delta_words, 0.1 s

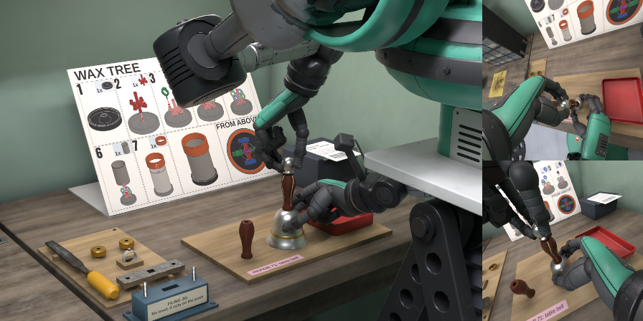R 82 550 1296, -79 61 4, 4 -1 100, 41, tips 16 19 124, 24 74 125, 7 77 125, -10 43 56, -22 42 51. L 79 444 1295, 22 97 -8, 90 -23 -36, 15, tips 14 -32 124, 24 -63 125, 6 -61 124, -10 -43 56, -22 -42 51. Base. Camera 602, 0 32 95, 100 0 0

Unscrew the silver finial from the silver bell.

R right 1 down 7 tipright 1 close 15t496531491i499486497m499485496r500500500l501499500 L right 2 away 3 ccw 33 close 15t503491497i499505498m500504498r500500500l500500500 B500500500
